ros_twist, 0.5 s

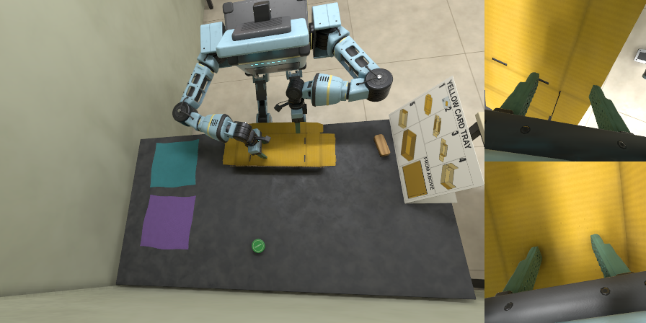R 490 -60 818, 1 33 -94, 100 -2 0, 68. L 391 105 857, 30 0 -95, -95 0 -30, 70. Base. Camera 1021 102 2036, -36 -20 -91, -2 98 -21

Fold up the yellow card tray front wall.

right_twist: {linear: {x: -0.002, y: -0.002, z: -0.008}, angular: {x: -0.01, y: 0.00, z: 0.02}}
right_gripper: {position: 0.092}
left_twist: {linear: {x: -0.048, y: -0.044, z: -0.020}, angular: {x: 0.00, y: 0.19, z: 0.00}}
left_gripper: {position: 0.070}
cmd_vel: {linear: {x: 0.000, y: 0.000}, angular: {z: 0.000}}
